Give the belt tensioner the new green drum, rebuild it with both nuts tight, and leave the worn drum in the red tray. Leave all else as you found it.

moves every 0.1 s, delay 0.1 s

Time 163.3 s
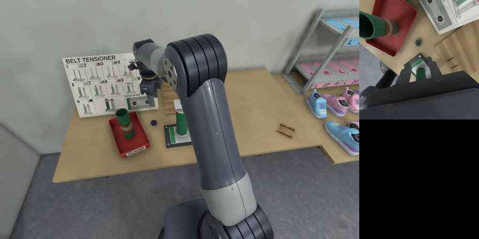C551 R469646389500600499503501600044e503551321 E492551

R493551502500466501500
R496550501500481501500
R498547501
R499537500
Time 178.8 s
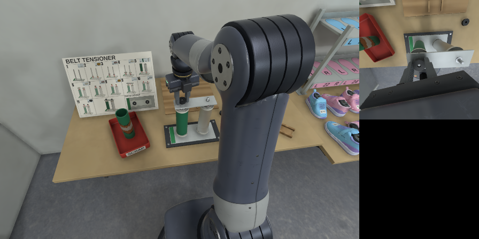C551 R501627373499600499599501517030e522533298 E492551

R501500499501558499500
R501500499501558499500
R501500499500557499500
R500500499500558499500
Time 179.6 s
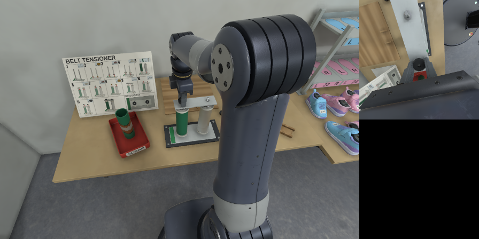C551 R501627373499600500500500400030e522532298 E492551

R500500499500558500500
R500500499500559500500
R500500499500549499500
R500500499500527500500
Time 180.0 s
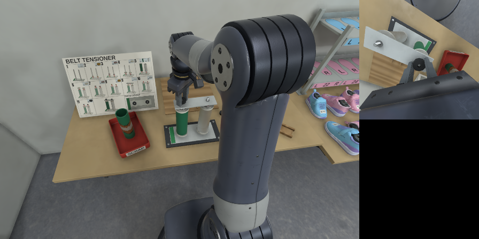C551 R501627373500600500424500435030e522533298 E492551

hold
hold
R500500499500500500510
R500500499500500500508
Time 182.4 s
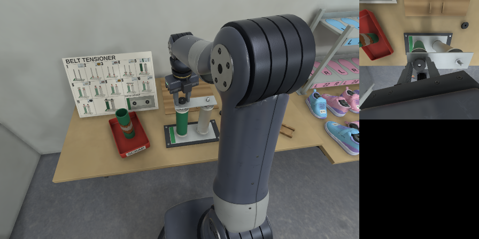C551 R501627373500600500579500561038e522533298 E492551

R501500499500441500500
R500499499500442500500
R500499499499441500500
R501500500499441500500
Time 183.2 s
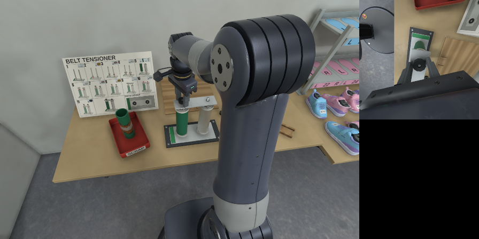C551 R501627373500600500426500567038e522533298 E492551

R501500500500444500500
R501500499500462500500
R500499499500484500500
hold
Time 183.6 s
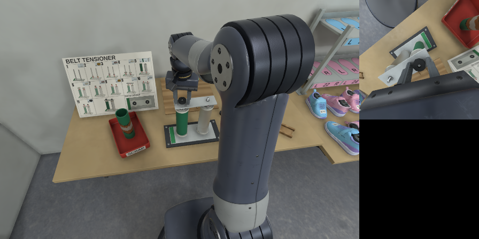C551 R501627373500600500400500507038e522533298 E492551

hold
R501500499500501500482
hold
hold
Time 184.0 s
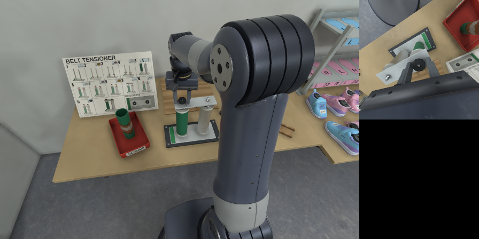C551 R501627373500600500400500506031e522533298 E492551

hold
R500499500500501500500
R500499500500519500500
R500499500501543500500
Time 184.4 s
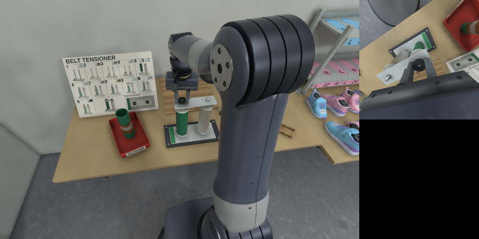C551 R501627373500600500400500510030e522533298 E492551

R501499500501556500500
R501499500501557500500
R501499500501558500500
R501499499501559500500
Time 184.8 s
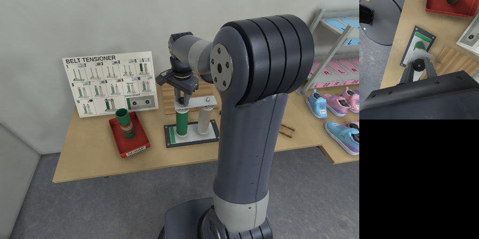C551 R501627373500600499438500578030e522533299 E492551

R501499499501559500500
R501499499501559499500
R501499499501559499500
R501499499501559499500
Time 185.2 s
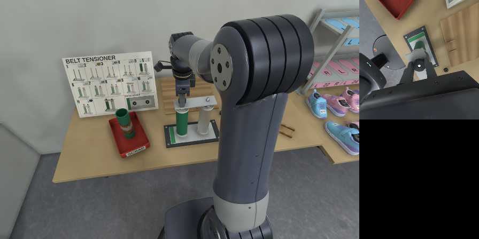C551 R501627373499600499521501598030e522533299 E492551

R501499499501558499500
R501499498501558499500
R501499498501559499500
R501499498501557499500
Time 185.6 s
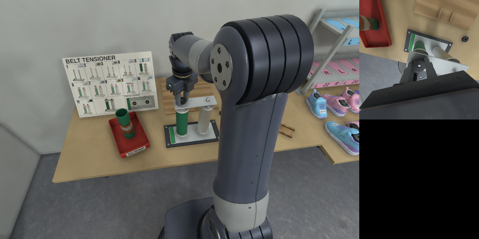C551 R501627373499600499588501547030e522533299 E492551

R501499498501559499500
R501499498501558499500
R501499498500559499500
R500499498500559499500
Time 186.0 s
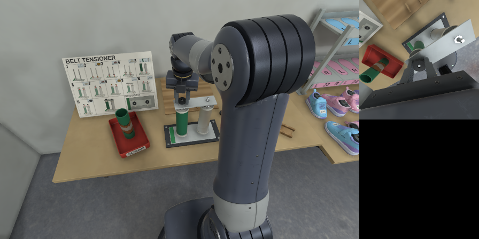C551 R501627373499600500593501463030e522533298 E492551

R500499498500558499500
R500499498500558499500
R500499498500558499500
R500499498500558499500
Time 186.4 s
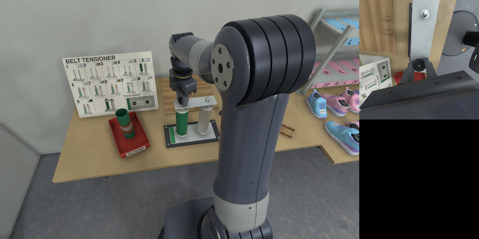C551 R501627373499600500532501405030e522532298 E492551

R500499498500559500500
R500499499500557500500
R500499499500559500500
R500499499500557500500
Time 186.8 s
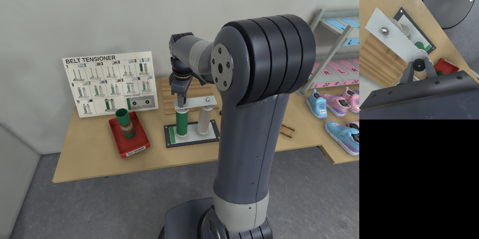C551 R501627373500600500449500414030e522533298 E492551

R500499499500540500500
hold
R500499499500503499500
hold
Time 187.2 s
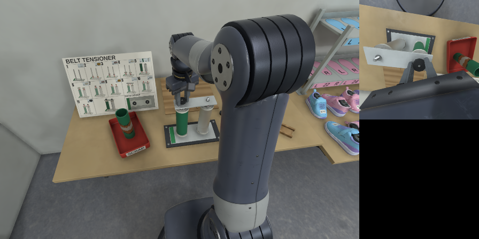C551 R501627373500600500416500446030e522533298 E492551

hold
R500499500500500500510
R500499500500500500508
hold
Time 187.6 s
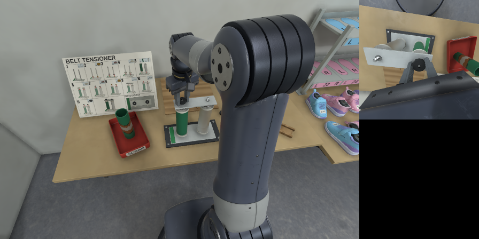C551 R501627373499600500416499447039e522533298 E492551

R501500499
R501500499500498499500
R501500499500480500500
R500499499500457500500
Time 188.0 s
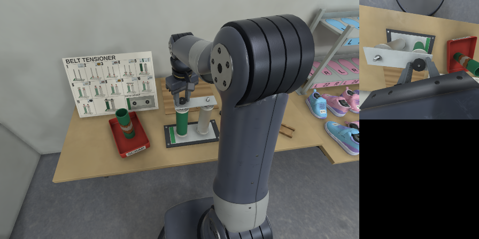C551 R501627373500600500418500443038e522533299 E492551

R501499499500445500500
R501499500500443500500
R501500500499441500500
R500500500499441500500
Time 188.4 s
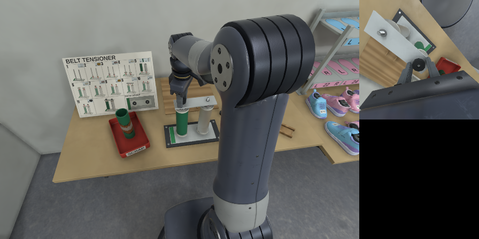C551 R501627373500600500485500401038e522533298 E492551

R500500499500442500500
R501499499500442501500
R501499499499441500500
R501499500499441500500
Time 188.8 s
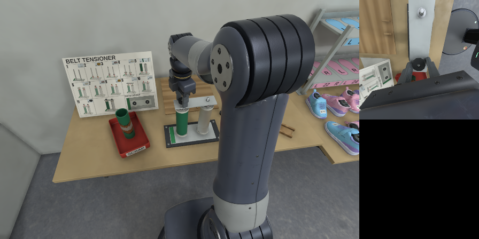C551 R501627373500600500565500424038e522533298 E492551

R500500500500441500500
R501500499500441500500
R501499499499442500500
R501499499499441500500
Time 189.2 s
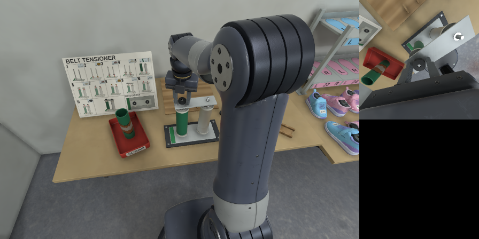C551 R501627373500600500600500501038e522533298 E492551

R501500500499441500500
R501499500500441500500
R500499500500442500500
R500499499500443500500
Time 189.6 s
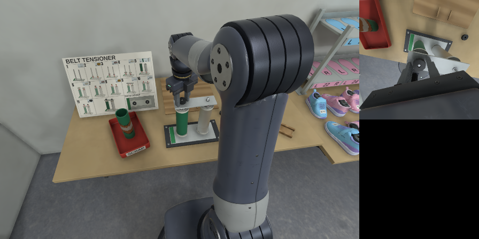C551 R501627373500600500563500578038e522533298 E492551

R501500499499443500500
R501500499499442500500
R501500500500442500500
R500499500500442500500
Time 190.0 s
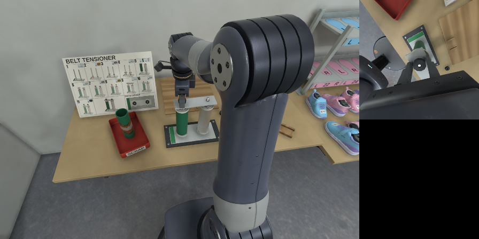C551 R501627373500600500481500598038e522533298 E492551

R501499499499443500500
R501499499499441500500
R501500499500441500500
R500500500500442500500
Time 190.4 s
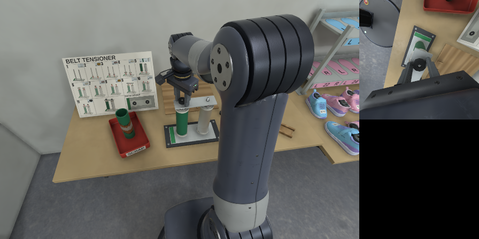C551 R501627373500600500413500550038e522533298 E492551

R500499500500460500500
hold
R501499499500497500500
hold
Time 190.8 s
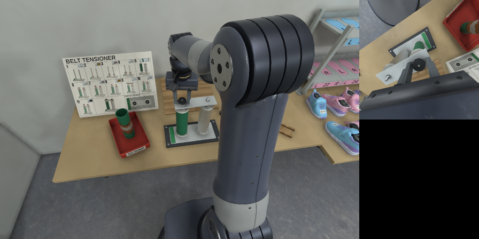C551 R501627373500600500400500506038e522533298 E492551

hold
R501500499500501501482
hold
R501499500500500500500
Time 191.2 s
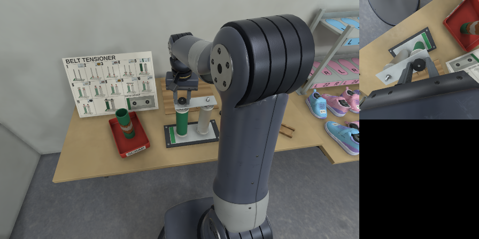C551 R501627373500600500400500506030e522532298 E492551

hold
R500499500500502500500
R500499500500520500500
R500499500500542500500
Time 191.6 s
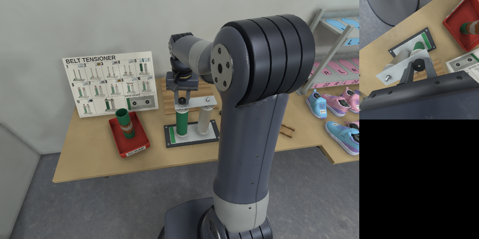C551 R501627373500600500401500511030e522533298 E492551

R501499500501554500500
R501499500501557500500
R501499500501559500500
R501499499501559500500
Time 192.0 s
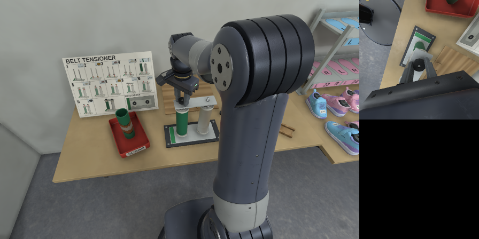C551 R501627373500600500438500579030e522533299 E492551

R501499499501558499500
R501499499501559499500
R501499499501558499500
R501499499501558500500
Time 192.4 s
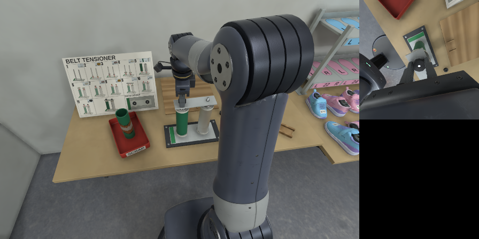C551 R501627373500600500521500598030e522533299 E492551

R501499499501558500500
R501499498501558499500
R501499498501558499500
R501499498501558499500
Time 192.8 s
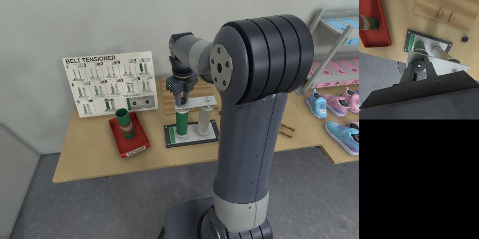C551 R501627373499600500588501547030e522533299 E492551

R501499498501557499500
R501500498501558499500
R501500498501559499500
R500500498500559499500
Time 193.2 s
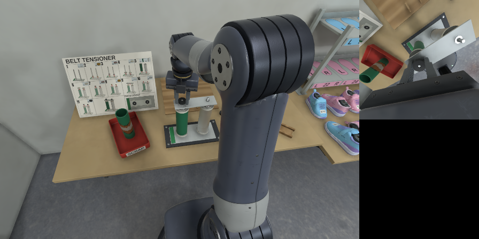C551 R501627373499600500593501463030e522533298 E492551

R500500498500558499500
R500500498500558499500
R500500498500557499500
R500500498500559500500
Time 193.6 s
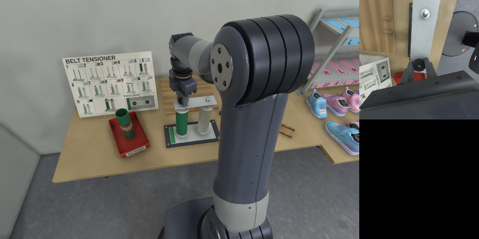C551 R501627373500600500533500406030e522533298 E492551

R500500499500559500500
R500500499500558499500
R500500499501558499500
R500500499501556500500
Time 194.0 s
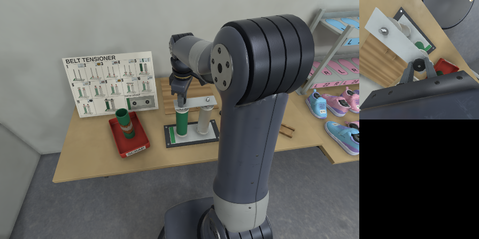C551 R501627373500600500448500414030e522533299 E492551

R500500499501539500500
R500500499501516499500
hold
hold
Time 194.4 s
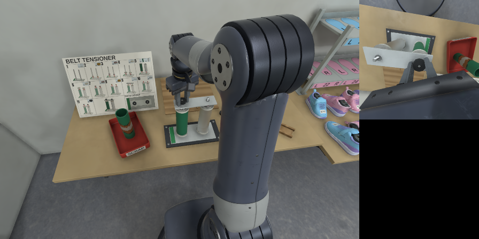C551 R501627373500600500415499447030e522533299 E492551

R500499500501499500510
R500499500501499499508
hold
R501500499500500500500
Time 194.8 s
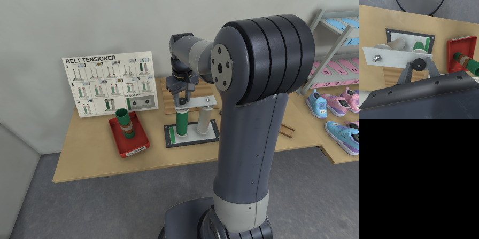C551 R501627373500600500416500446038e522533298 E492551

R501500499500499500500
R501500499500482500500
R500499499500461500500
R501499500500450500500
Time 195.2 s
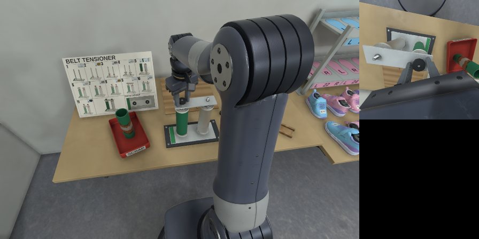C551 R501628373500600500427500432038e522533298 E492551

R501499500499448500500
R501500500499448500500
R500500499500447500500
R501500499500447500500
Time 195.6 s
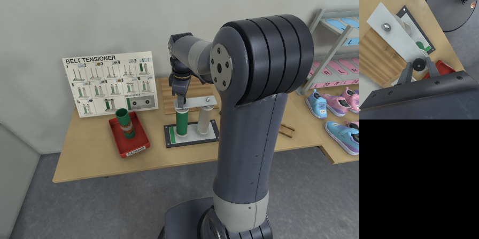C551 R501628373500600500495500400038e522533298 E492551

R501499499499446500500
R501499500499447500500
R500499500500448500500
R500500499500449500500
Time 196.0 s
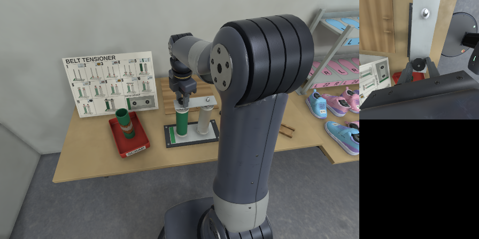C551 R501627373500600500568500427038e522533298 E492551

R501500499499447500500
R501499499499447500500
R501499500499448500500
R500499500500448500500
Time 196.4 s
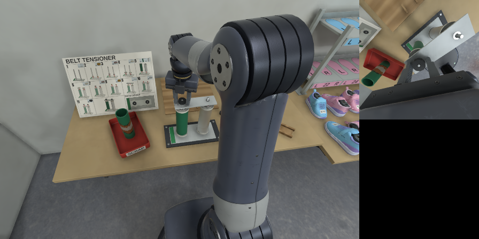C551 R501627373500600500600500496038e522533299 E492551

R501500500500449500500
R501500499500465500500
R501500499499486500500
hold
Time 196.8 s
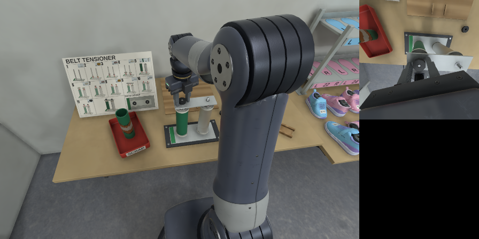C551 R501628373500600500585500553038e522533299 E492551

R500499500500500500500
hold
hold
R501500499500500500482
hold
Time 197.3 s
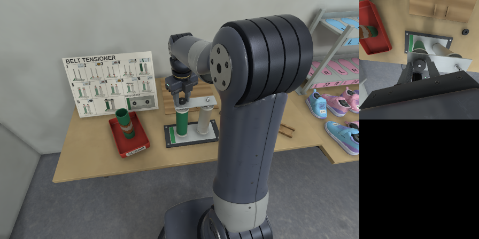C551 R501627373500600500584500554038e522533299 E492551

hold
hold
R500499499500509501500
R500499499501530500500
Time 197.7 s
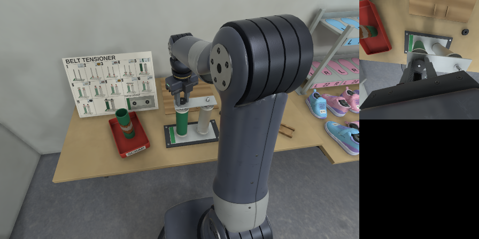C551 R501628373500600500585500553030e522533299 E492551

R500499499501548500500
R500499499501555500500
R500499499501556500500
R501499499501558500500
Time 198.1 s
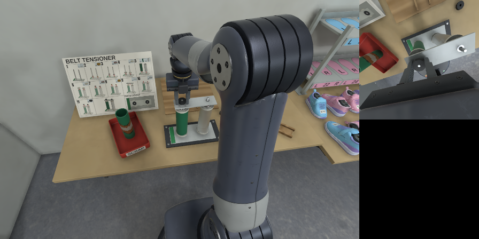C551 R501628373500600499599500487030e522533299 E492551

R501499499501558500500
R501499499501557499500
R501499499501556499500
R501499499501556499500
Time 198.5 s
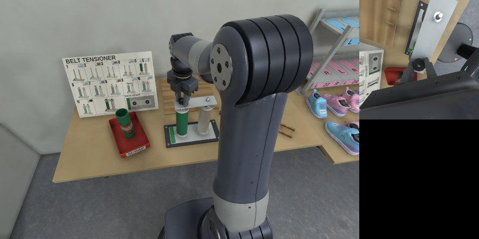C551 R501628373500600499555500416030e522533299 E492551

R501499499501556499500
R501499499501555499500
R501499499501554499500
R501499499501552499500
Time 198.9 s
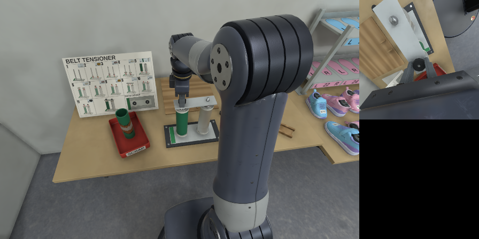C551 R501628373499600499476499403030e522533299 E492551

R501499499501546499500
R501499499501537499500
R501499499501527499500
R500499499501515500500
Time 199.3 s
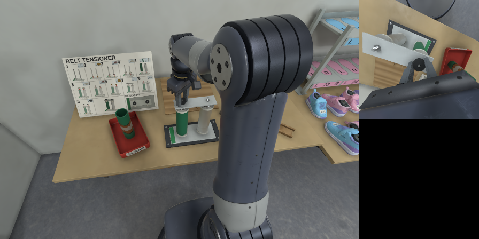C551 R501628373500600500425500434030e522533299 E492551

hold
hold
hold
R501499499500502500500
hold
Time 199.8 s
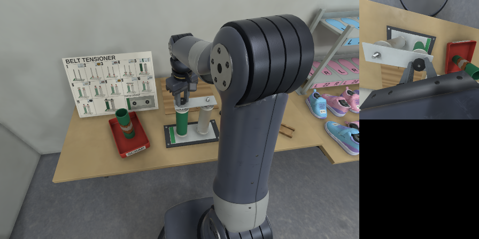C551 R501628373500600500420500440030e522533298 E492551

hold
R500499499500502500514
hold
hold
R501500499
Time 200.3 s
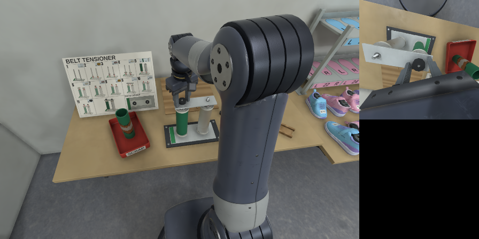C551 R501628373500600500419500441044e522533299 E492551

hold
hold
R501496500
R501492500
R501485499
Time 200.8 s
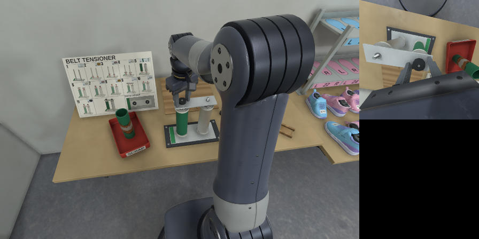C551 R501626373500600500419500441044e522532298 E492551

R501479499500498500500
R504469501500486500500
R509463505500472500500
R521464511499460500500
